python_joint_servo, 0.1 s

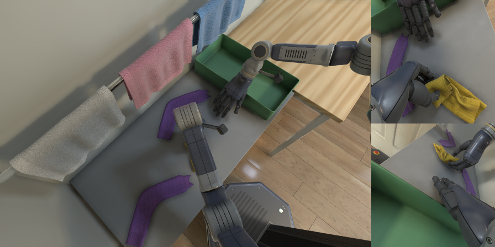R joints 62 74 -106 73 115 -64 -87, 462 -277 11, 0 -5 -100, 4 100 -5, 29, tips 56 104 75, 26 143 97, 4 153 102, -17 145 98, -40 123 85. L joints -27 39 -1 70 10 -100 -35, 467 -28 33, -20 36 -91, -36 84 41, 17, tips 15 -32 123, 21 -64 125, 4 -65 124, -13 -60 122, -28 -63 109. Torso joints 559. Camera 315 171 775, 28 -28 -92, -74 -67 -3
right.servo_j([1.075, 1.287, -1.845, 1.270, 2.000, -1.118, -1.515])
right.gripper.move(0.029)
right.move_thumb(0.056, 0.104, 0.075)
right.move_index(0.026, 0.143, 0.097)
right.move_middle(0.004, 0.153, 0.102)
right.move_ring(-0.017, 0.145, 0.098)
right.move_little(-0.040, 0.123, 0.085)
left.servo_j([-0.470, 0.681, -0.024, 1.217, 0.181, -1.741, -0.606])
left.gripper.move(0.017)
left.move_thumb(0.015, -0.032, 0.123)
left.move_index(0.021, -0.064, 0.125)
left.move_middle(0.004, -0.065, 0.124)
left.move_ring(-0.013, -0.060, 0.122)
left.move_little(-0.028, -0.063, 0.109)
torso.move(0.559)

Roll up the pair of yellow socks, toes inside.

right.servo_j([1.075, 1.286, -1.845, 1.270, 2.000, -1.118, -1.516])
right.move_middle(0.004, 0.153, 0.101)
right.move_little(-0.040, 0.122, 0.085)
left.servo_j([-0.454, 0.611, 0.007, 1.329, 0.230, -1.690, -0.631])
left.move_thumb(0.015, -0.032, 0.124)
left.move_index(0.021, -0.063, 0.125)
left.move_middle(0.004, -0.065, 0.125)
